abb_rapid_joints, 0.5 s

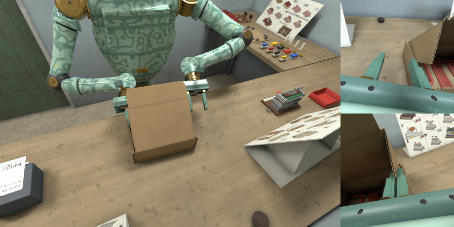R joints 32 30 -70 118 -21 -93 113, 494 -111 110, 99 -6 -12, -6 -100 -6, 2. L joints 67 53 -102 131 4 -86 117, 484 167 110, 92 -15 -35, -19 -98 -9, 50. Torso joints 322. Base. Camera 916 -122 624, -62 24 -74, 30 95 6
T_ROB_R: MoveAbsJ [31.5,29.8,-70.0,118.2,-20.6,-93.4,112.9], vmax, fine, tool0;
T_ROB_R: g_MoveTo 2.0;
T_ROB_L: MoveAbsJ [66.6,52.5,-101.7,131.2,3.8,-86.5,117.5], vmax, fine, tool0;
T_ROB_L: g_MoveTo 50.3;
Set_torso [321.6];
Set_base [0.0,0.0,0.0];

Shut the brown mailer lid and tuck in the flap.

T_ROB_R: MoveAbsJ [31.5,29.9,-69.7,118.6,-19.4,-93.3,112.5], vmax, fine, tool0;
T_ROB_R: g_MoveTo 0.4;
T_ROB_L: MoveAbsJ [110.3,48.0,-120.9,110.6,62.3,-39.7,50.4], vmax, fine, tool0;
T_ROB_L: g_MoveTo 71.3;
Set_torso [320.5];
Set_base [-0.1,0.1,0.0];
